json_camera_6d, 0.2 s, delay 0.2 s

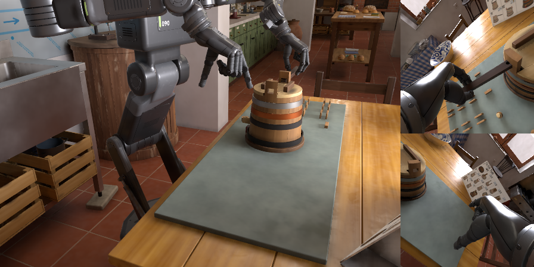R 62 -123 816, 3 91 41, 98 6 -21, 72, tips 15 -12 123, 15 106 124, 6 44 74, -10 40 66, -21 39 60. L 352 -234 1243, 2 92 39, -88 -17 45, 14, tips 14 -31 124, 23 -59 125, 6 -60 125, -10 -43 56, -22 -41 51. Base. Camera 1315, -2 -91 -41
{"right": {"position": [0.062, -0.123, 0.816], "rotation": [0.214, -0.405, 0.889, 0.976, 0.061, -0.207], "gripper": 0.072, "thumb": [0.015, -0.012, 0.123], "index": [0.015, 0.106, 0.124], "middle": [0.006, 0.044, 0.074], "ring": [-0.010, 0.040, 0.066], "little": [-0.021, 0.039, 0.060]}, "left": {"position": [0.352, -0.234, 1.243], "rotation": [-0.481, 0.345, -0.806, -0.877, -0.173, 0.449], "gripper": 0.014, "thumb": [0.014, -0.031, 0.124], "index": [0.023, -0.059, 0.125], "middle": [0.006, -0.060, 0.125], "ring": [-0.010, -0.043, 0.056], "little": [-0.022, -0.041, 0.051]}, "base": [0.000, 0.000, 0.000]}

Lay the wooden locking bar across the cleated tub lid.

{"right": {"position": [0.062, -0.123, 0.816], "rotation": [0.214, -0.405, 0.889, 0.976, 0.061, -0.208], "gripper": 0.071, "thumb": [0.015, -0.012, 0.123], "index": [0.015, 0.105, 0.123], "middle": [0.006, 0.044, 0.074], "ring": [-0.010, 0.040, 0.066], "little": [-0.021, 0.039, 0.060]}, "left": {"position": [0.347, -0.231, 1.236], "rotation": [-0.481, 0.345, -0.806, -0.877, -0.173, 0.449], "gripper": 0.000, "thumb": [0.017, -0.041, 0.121], "index": [0.022, -0.053, 0.124], "middle": [0.006, -0.057, 0.124], "ring": [-0.010, -0.043, 0.056], "little": [-0.022, -0.041, 0.051]}, "base": [0.000, 0.000, 0.000]}
